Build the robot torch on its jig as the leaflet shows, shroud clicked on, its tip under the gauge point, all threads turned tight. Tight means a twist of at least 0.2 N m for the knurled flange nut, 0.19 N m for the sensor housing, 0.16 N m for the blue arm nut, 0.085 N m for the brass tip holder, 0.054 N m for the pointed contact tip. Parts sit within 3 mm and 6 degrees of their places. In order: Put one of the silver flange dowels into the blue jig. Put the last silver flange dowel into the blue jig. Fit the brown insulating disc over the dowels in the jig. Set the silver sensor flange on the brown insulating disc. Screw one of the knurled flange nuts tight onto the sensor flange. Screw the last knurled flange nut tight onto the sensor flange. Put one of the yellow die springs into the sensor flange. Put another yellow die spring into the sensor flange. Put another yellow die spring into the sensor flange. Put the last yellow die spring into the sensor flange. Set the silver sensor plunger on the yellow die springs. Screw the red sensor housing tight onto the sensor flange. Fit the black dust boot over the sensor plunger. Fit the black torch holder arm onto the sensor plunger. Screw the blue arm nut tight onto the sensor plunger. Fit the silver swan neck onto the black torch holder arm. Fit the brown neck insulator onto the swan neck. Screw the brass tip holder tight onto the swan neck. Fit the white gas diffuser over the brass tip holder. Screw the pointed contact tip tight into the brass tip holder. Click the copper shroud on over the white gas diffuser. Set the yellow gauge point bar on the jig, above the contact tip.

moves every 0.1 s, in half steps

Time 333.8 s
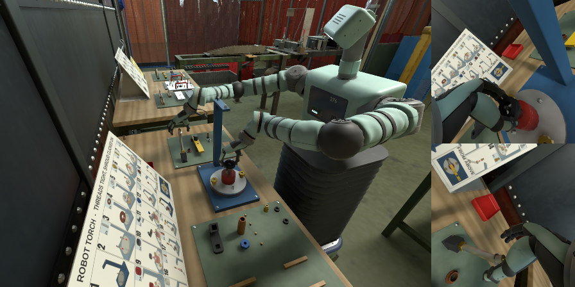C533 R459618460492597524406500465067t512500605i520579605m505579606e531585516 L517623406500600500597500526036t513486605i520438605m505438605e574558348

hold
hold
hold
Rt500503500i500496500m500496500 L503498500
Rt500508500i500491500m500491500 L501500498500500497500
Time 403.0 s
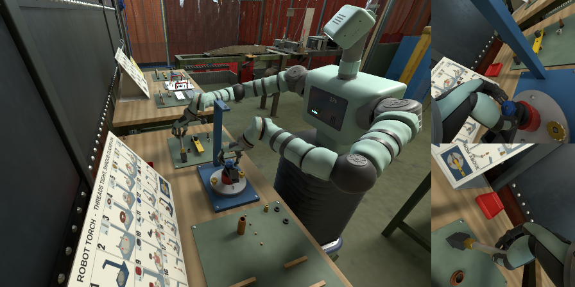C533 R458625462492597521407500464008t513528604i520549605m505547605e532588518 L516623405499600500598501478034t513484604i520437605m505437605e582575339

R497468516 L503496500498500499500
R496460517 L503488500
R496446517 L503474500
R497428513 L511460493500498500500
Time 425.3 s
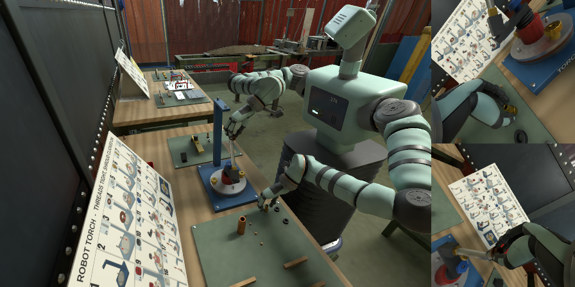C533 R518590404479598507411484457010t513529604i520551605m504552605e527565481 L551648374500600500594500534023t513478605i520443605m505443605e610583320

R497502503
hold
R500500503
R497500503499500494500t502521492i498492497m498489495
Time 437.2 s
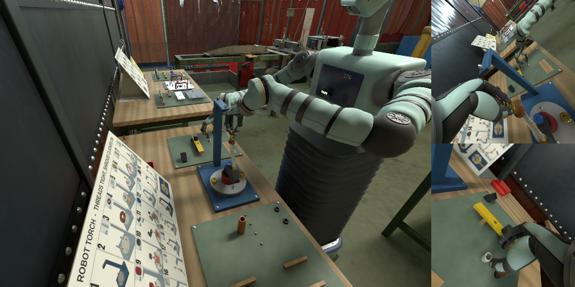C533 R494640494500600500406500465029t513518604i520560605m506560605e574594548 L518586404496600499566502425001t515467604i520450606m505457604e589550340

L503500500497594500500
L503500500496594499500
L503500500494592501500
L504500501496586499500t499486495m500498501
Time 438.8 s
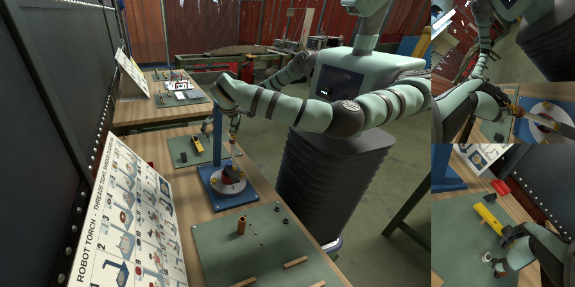C533 R494640494500600500406500465029t513518604i520560605m506560605e574594548 L517586404495600501468500405000t513467604i520450606m505457605e577550358

hold
Lt499488495
L503500500498496499500t500494498i499506498
L503500500500494497500t501500500i500499500
L501500498501492496500t500501500
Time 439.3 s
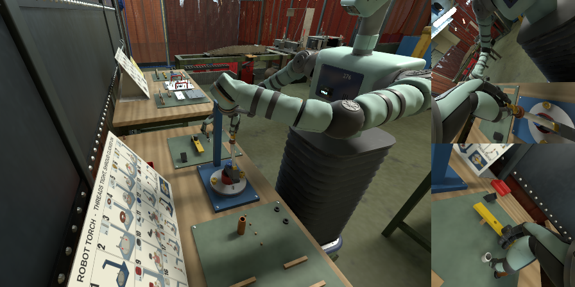C533 R494640494500600500406500465029t513518604i520560605m506560605e574594548 L517586404496600501471500404002t514468605i521450606m505457605e577550358

L500500500502482494500t500501500i500498500m500497500
L502500501501448496500t500502500i500498500m500496500
L504500498501412498500t500503500i500497500m500495501
L505498497503396500500t499507500i499494500m500488501
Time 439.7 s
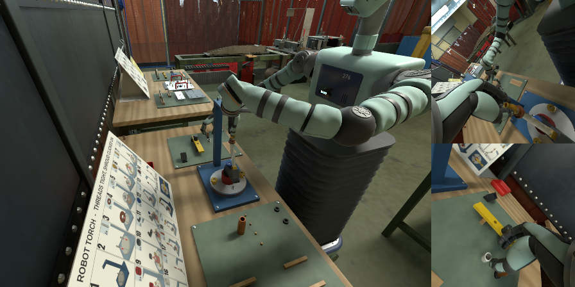C533 R493640494500600500406500465029t513518604i520560605m506560605e574594548 L517587405499600500509500400007t514470605i521447606m505454605e582552349

L505496497503394500500i499496500
L504496501503394500500i500499500m500494500
R502498501 L503496503503394500500i500502500
L503496503503394500500
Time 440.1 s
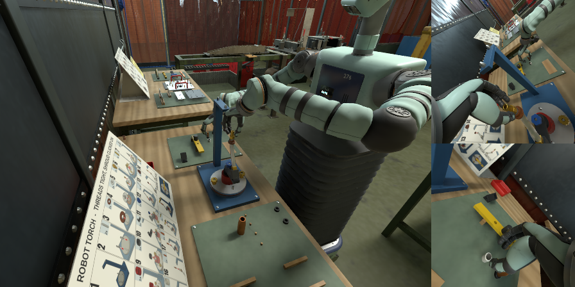C533 R494640494500600500406500465029t513518604i520560605m506560605e574594548 L517587404500600501579500439019t513476605i520444606m505445605e589545339

L503496503503394500500
L502496501502394501500
L503496500500392500500
L503494500500392500500
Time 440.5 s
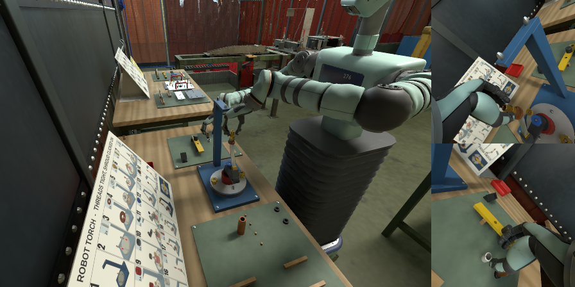C533 R494640494500600500406500465029t513518604i520560605m506560605e574594548 L517587405500600502599500516018t513476605i520445606m505445605e584536346

L503496500498394499500
L503496500498394499500
L503494500498400499500
L503494500498438499500
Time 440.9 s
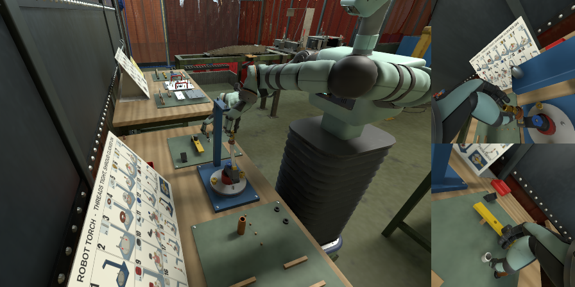C533 R494640494500600500406500465029t513518604i520560605m506560605e574594548 L517587405499600503558499582018t513476605i520445606m505445605e576526364

hold
hold
hold
Lt500496500i500504500m501502500
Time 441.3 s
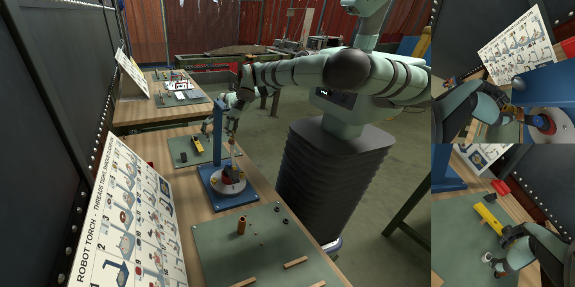C533 R494640494500600500406500465029t513518604i520560605m506560605e574594548 L517586404499600502550499587018t513476605i520445606m505445605e575524367

L503498500500504500500t500494500i500507500m501505500
L503498500500506500500m500505500
L503496500500504500500t500494499i500507499m500505500
L504496498500504500500t500494499i500507499m500505500
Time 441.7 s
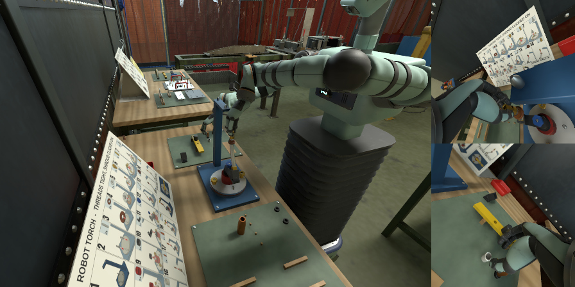C533 R494640494500600500406500465029t513518604i520560605m506560605e574594548 L517587405499600502552499585008t513471605i520451606m505449605e575525366

L504496498500512500500t500499500i500504500m500503500
L503498500499548502500t500494498i499503499m500502499
L503498500499588502500t501488495i498504497m499504497
L503498497502604501500t501483493i498506496m499506496
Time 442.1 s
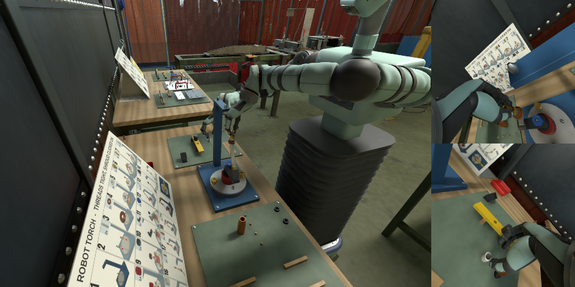C533 R494640494500600500406500465029t513518604i520560605m506560605e574594548 L517586405500600501580500561004t513469604i520454606m505451605e578529357

L504498495500606503500t501485494
L503496497500608503500i498507498m500507497
L503496500500608503500t500488496
L503498500500608503500t499488496
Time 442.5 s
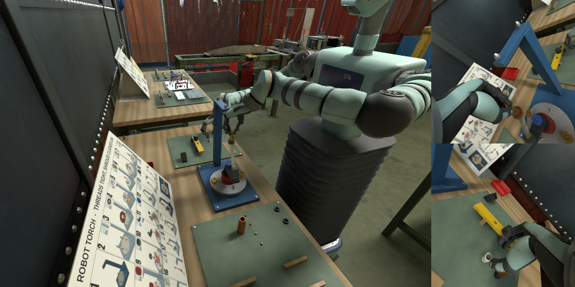C533 R494640494500600500406500465029t513518604i520560605m506560605e574594548 L517587405500600501600500493002t514467604i520454605m505451605e587541341

L503498497500608503500
L501496496502606501500
L500496497502606501500
L500496500502608501500
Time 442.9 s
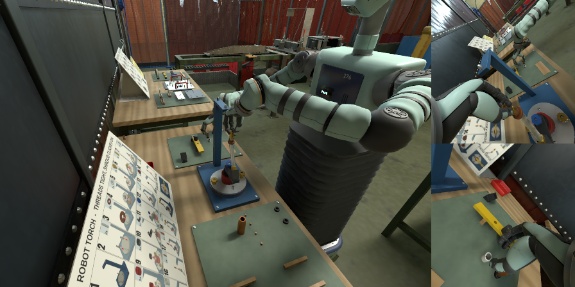C533 R494640494500600500406500465029t513518604i520560605m506560605e574594548 L517586404500600500563500423002t514467604i519455605m505451605e587549341

L502498501502608501500
L503496503502608501500
L503496503499600502500
L503496503499562502500t498488495m500508496
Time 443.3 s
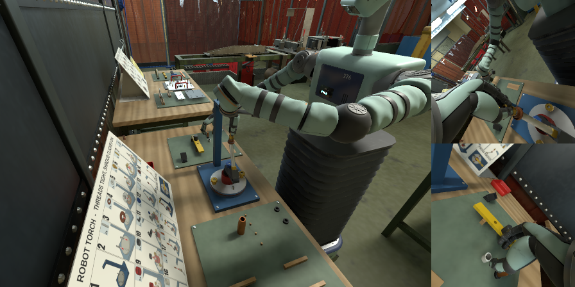C533 R494640494500600500406500465029t513518604i520560605m506560605e574594548 L517587404499600502487502401002t514467604i519455605m505451605e577550357

L504496501500522500500
Lt497490496i499505498m500507497
Lt497492497i500503498m500506497
Li500503499
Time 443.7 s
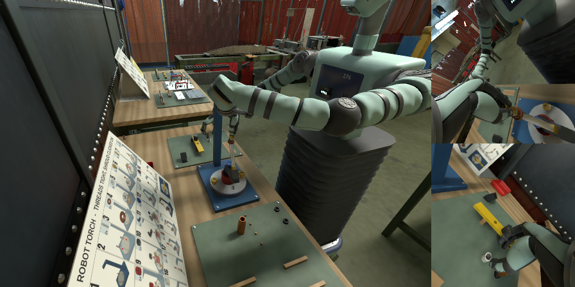C533 R494640494500600500406500465029t513518604i520560605m506560605e574594548 L517587404499600502469501405003t513468604i519455605m505451605e576550360

hold
hold
L504496501
hold
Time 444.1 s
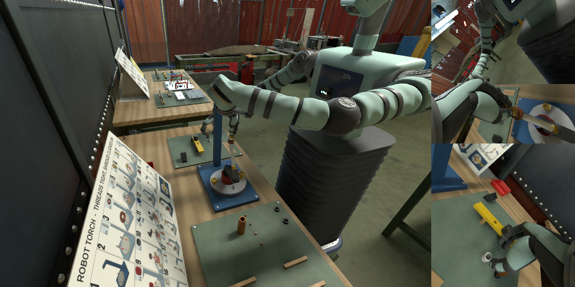C533 R494640494500600500406500465029t513518604i520560605m506560605e574594548 L517587405499600502469501405003t513468604i520455605m506451605e576549360

hold
L504496498500498500500t499493498i499502499m500505498
L503496500500494500500t500498499i500501499m500502499
L503496500500492500500t500501500i500499500m500499500
